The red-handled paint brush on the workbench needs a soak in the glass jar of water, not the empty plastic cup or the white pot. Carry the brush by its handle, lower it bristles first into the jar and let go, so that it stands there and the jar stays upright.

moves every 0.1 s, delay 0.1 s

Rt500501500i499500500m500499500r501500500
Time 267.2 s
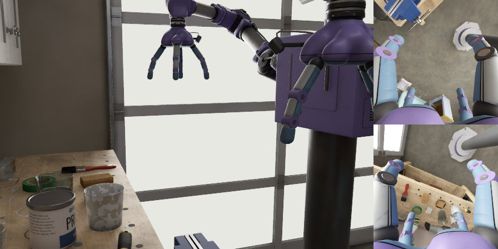C508 R489502594500600500497500400196t500390679i609500679m500609679r391500679 L566522401500600500455500589195t500610679i610500679m500390679r390500679

R494502499499500500500t500512500i488500500m500488500r512500500
R485506497497499500500
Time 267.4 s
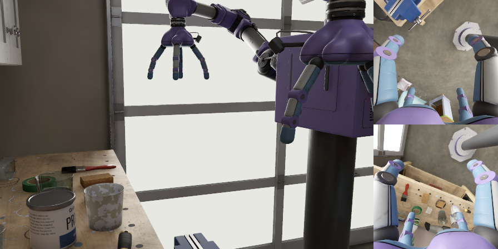C508 R488502594500600500497500400196t500392679i608500679m500608679r392500679 L566522401500600500455500589195t500610679i610500679m500390679r390500679

R474511496495498499500t500510499i489500499m500489499r511500499
R465514494493498499500t500506499i490500499m500490499r510500499
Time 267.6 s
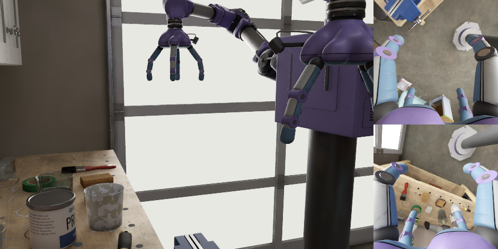C508 R484504593500600497498497400177t500402679i598500679m500598679r402500679 L566522401500600500455500589195t500610679i610500679m500390679r390500679

R457518493491498500500t500505500i489500500m500489500r511500500
R452521492490498500500t500506500i488500500m500488500r512500500
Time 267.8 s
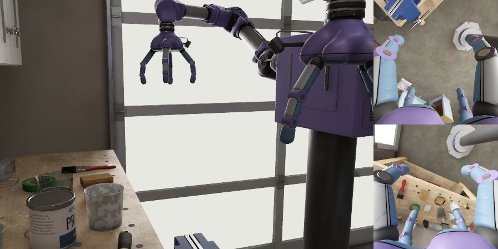C508 R477507591502600492499492400166t500406679i592500679m500592679r408500679 L566522401500600500455500589195t500610679i610500679m500390679r390500679

R450524492489498501500t500507500i487500500m500487500r513500500
R450525492488498502500t500508500i488500500m500488500r512500500
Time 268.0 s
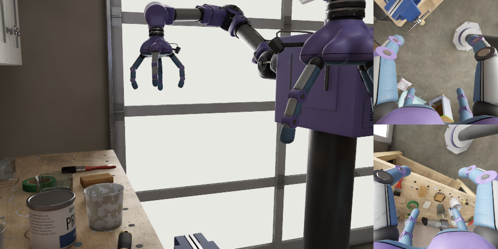C508 R466512589503599484501484401155t500409679i584500679m500584679r416500679 L566522401500600500455500589195t500610679i610500679m500390679r390500679

R451526492487499504500t500508500i488500500m500488500r512500500
R452528492487499504500t500509500i488500500m500488500r512500500
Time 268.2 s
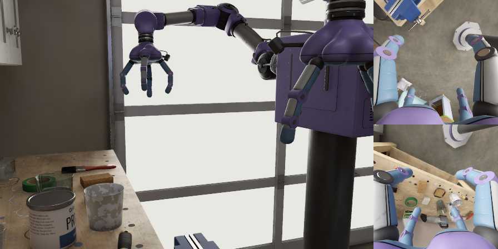C508 R456517587503597476502476403143t500415679i577500679m500577679r423500679 L566522401500600500455500589195t500610679i610500679m500390679r390500679

R453529492487500505500t500509500i488500500m500488500r512500500
R453531493486500506500t500510500i488500500m500488500r512500500
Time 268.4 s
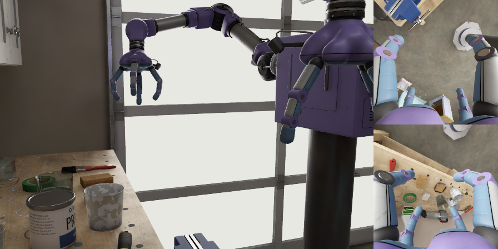C508 R446523584501594467504467406129t500420679i569500679m500569679r431500679 L566522401500600500455500589195t500610679i610500679m500390679r390500679

R455532494486501507500t500510500i488500500m500488500r512500500
R457534494485502508500t500511500i488500500m500488500r512500500
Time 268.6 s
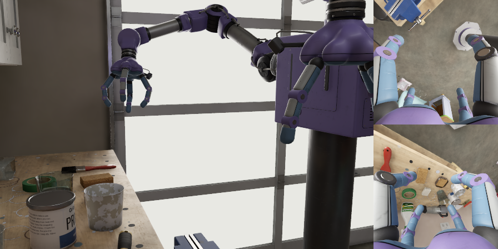C508 R437530582498590457505457410116t500427679i562500679m500562679r438500679 L566522401500600500455500589195t500610679i610500679m500390679r390500679

R460535494485503510500t500512500i488500500m500488500r512500500
R462537496485504511500t500512500i488500500m500488500r512500500
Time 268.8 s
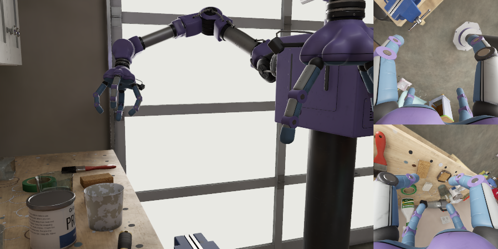C508 R428537580494585448506448415102t500434679i555500679m500555679r445500679 L566522401500600500455500589195t500610679i610500679m500390679r390500679

R467536498485505512500t500512500i495500500m500495500r505500500
R472535500485507513500t500512500i495500500m500495500r505500500
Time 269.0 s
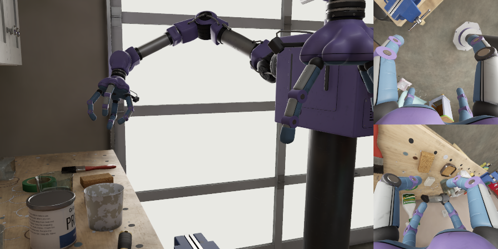C508 R420544579486578439508440421087t500442679i548500679m500548679r452500679 L566522401500600500455500589195t500610679i610500679m500390679r390500679

R479533503487509514500t500512500
R484531505488510514500t500503499i491500498m500491498r509500498
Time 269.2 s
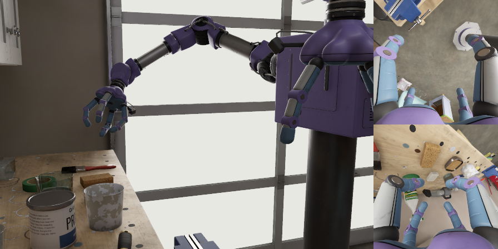C508 R414551578477570432510432427077t500450679i546500679m500546679r454500679 L566522401500600500455500589195t500610679i610500679m500390679r390500679

R491528506490512514500t500512496i477500492m500477492r523500492
R496525509492514513500t500506499i492500498m500492498r508500498
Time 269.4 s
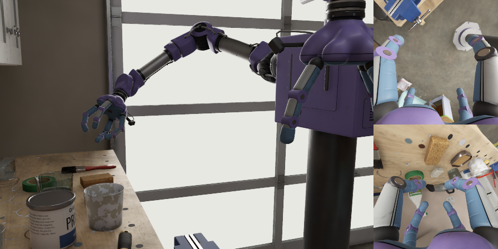C508 R411557579466561429512428432069t500453678i541500678m500541678r459500678 L566522401500600500455500589195t500610679i610500679m500390679r390500679

R502520510494515512500t500514496i487500495m500487495r513500495
R505517511496516511500t500496503i514500505m500514505r486500505
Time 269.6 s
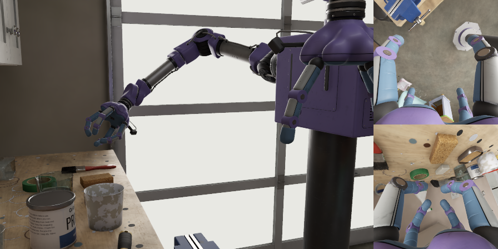C508 R410562582454554430511425435052t500460677i531500675m500531675r469500675 L566522401500600500455500589195t500610679i610500679m500390679r390500679

R507514509498516509500r486500504
R507512507499514507500t500492503m500514504
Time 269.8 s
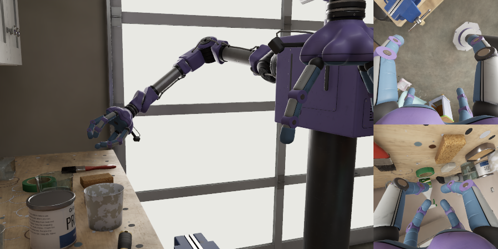C508 R410565584442549435509424435055t500461677i535500676m500535676r465500676 L566522401500600500455500589195t500610679i610500679m500390679r390500679

R505510505500513505500
R502510504501514503500i502500500
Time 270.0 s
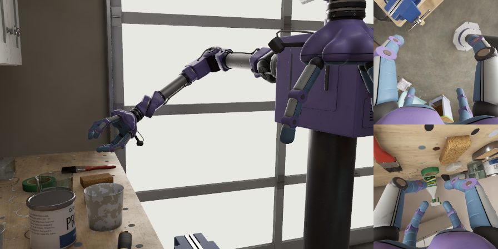C508 R411567586434546441506424435068t500456679i543500679m500544679r456500678 L566522401500600500455500589195t500610679i610500679m500390679r390500679

R501510503502514502500
R499509502503515500500
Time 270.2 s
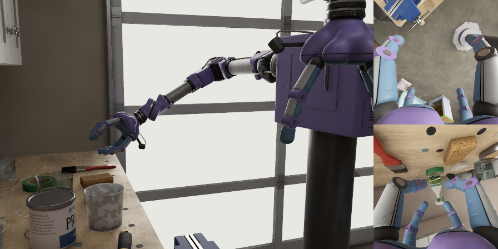C508 R411569587427545448501425434069t500456679i544500679m500545679r456500678 L566522401500600500455500589195t500610679i610500679m500390679r390500679

R497508503505515497500
R496506505507514494500
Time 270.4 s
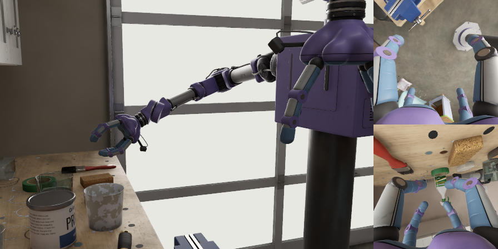C508 R411571588423547457493427432070t500456679i545500679m500545679r455500679 L566522401500600500455500589195t500610679i610500679m500390679r390500679

R495504508508512490500
R494503509509510487500
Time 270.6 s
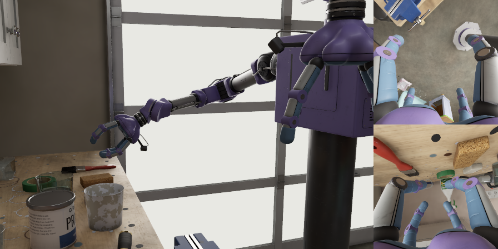C508 R410573590422553467483431429070t500456679i545500679m500545679r455500679 L566522401500600500455500589195t500610679i610500679m500390679r390500679

R493503511509506485500
R493502513508503483500
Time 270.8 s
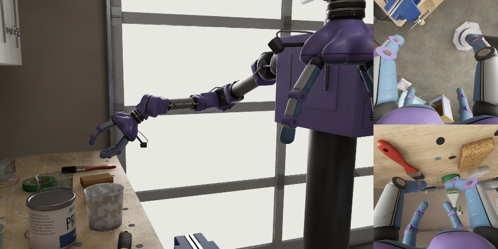C508 R409573592426562476472438426070t500456679i545500679m500545679r455500679 L566522401500600500455500589195t500610679i610500679m500390679r390500679

R494503515508501482500
R495504516508500482500
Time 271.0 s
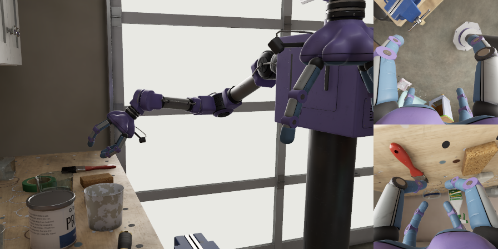C508 R407574595434572480465446423070t500456679i545500679m500545679r455500679 L566522401500600500455500589195t500610679i610500679m500390679r390500679

R495506517507499481500
R496508518507498481500
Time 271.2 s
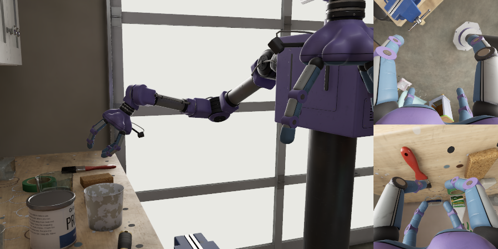C508 R407575598444581484459456420070t500456679i545500679m500545679r455500679 L566522401500600500455500589195t500610679i610500679m500390679r390500679

R497510518507497482500
R498511518507497482500
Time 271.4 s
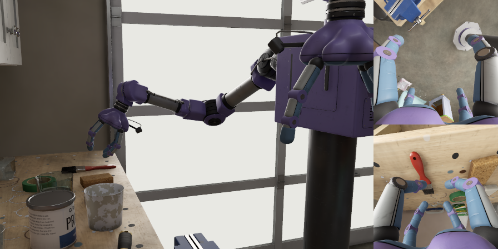C508 R406577601456589487456466417070t500456679i545500679m500545679r455500679 L566522401500600500455500589195t500610679i610500679m500390679r390500679

R498512519507497481500
R499513518506497481500
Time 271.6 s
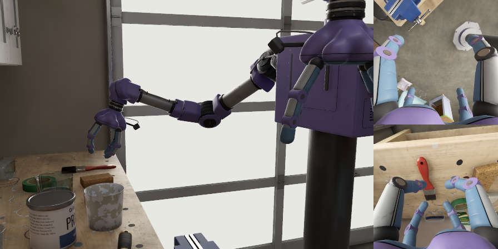C508 R406580605468594490455475414070t500456679i545500679m500545679r455500679 L566522401500600500455500589195t500610679i610500679m500390679r390500679

R501512516506498483500
R502511515506498485500
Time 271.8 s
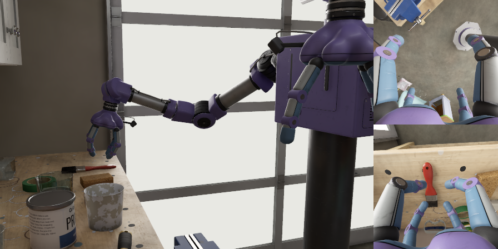C508 R407583608481598493455484412070t500456679i545500679m500545679r455500679 L566522401500600500455500589195t500610679i610500679m500390679r390500679

R502509512505498488500
R502507510504499491500
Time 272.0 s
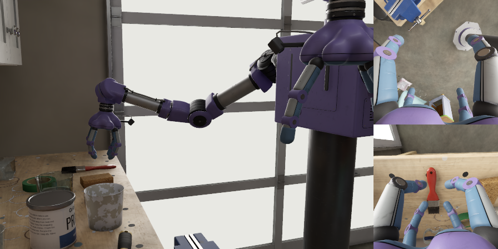C508 R407585610491600496455492411070t500456679i545500679m500545679r455500679 L566522401500600500455500589195t500610679i610500679m500390679r390500679

R502505508503500493500
R502503505502500495500
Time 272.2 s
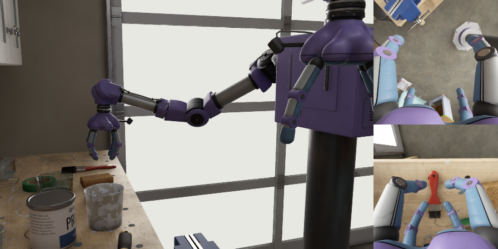C508 R408586612497600498456497410070t500456679i545500679m500545679r455500679 L566522401500600500455500589195t500610679i610500679m500390679r390500679

R501502503
hold
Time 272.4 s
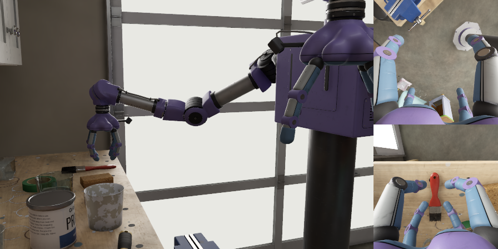C508 R408586613500600499456499410070t500456679i545500679m500545679r455500679 L566522401500600500455500589195t500610679i610500679m500390679r390500679

R500500501501500500500
hold
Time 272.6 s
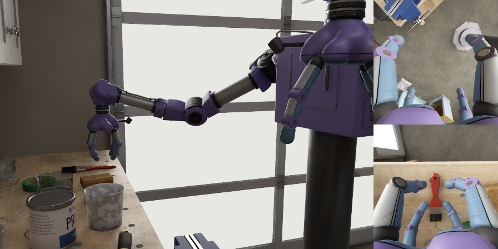C508 R408586613500600500456500410070t500456679i545500679m500545679r455500679 L566522401500600500455500589195t500610679i610500679m500390679r390500679

hold
R500510501t500502500i498500500m500498500r502500500
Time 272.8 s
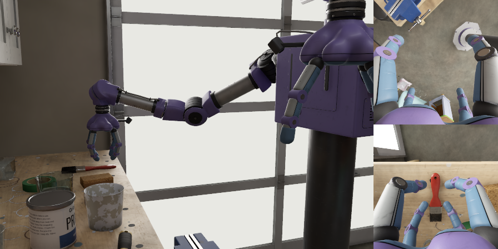C508 R408586613500600500456500410070t500456679i545500679m500545679r455500679 L566522401500600500455500589195t500610679i610500679m500390679r390500679

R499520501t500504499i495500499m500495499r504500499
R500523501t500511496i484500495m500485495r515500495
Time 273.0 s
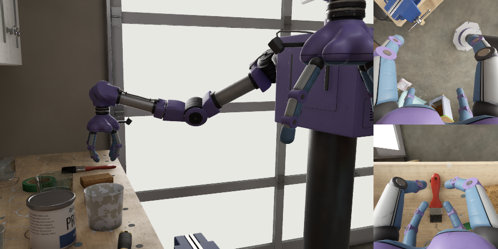C508 R408589613500600500456500410068t500457679i544500679m500544679r456500678 L566522401500600500455500589195t500610679i610500679m500390679r390500679

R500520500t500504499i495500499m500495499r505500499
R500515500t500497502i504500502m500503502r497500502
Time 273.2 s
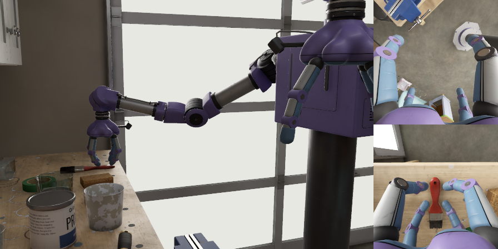C508 R408594614500600500456500410053t500463677i535500676m500536676r464500676 L566522401500600500455500589195t500610679i610500679m500390679r390500679

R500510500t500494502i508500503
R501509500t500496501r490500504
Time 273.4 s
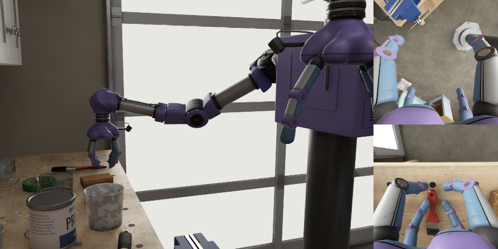C508 R408595614499600500456500410060t500460678i539500678m500539678r466500675 L566522401500600500455500589195t500610679i610500679m500390679r390500679

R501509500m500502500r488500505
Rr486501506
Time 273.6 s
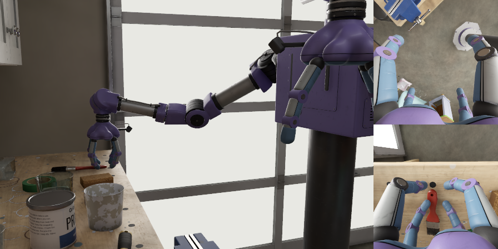C508 R408596614499600501456500410064t500458679i542500679m500541679r467500674 L567522401500600500455500589195t500610679i610500679m500390679r390500679

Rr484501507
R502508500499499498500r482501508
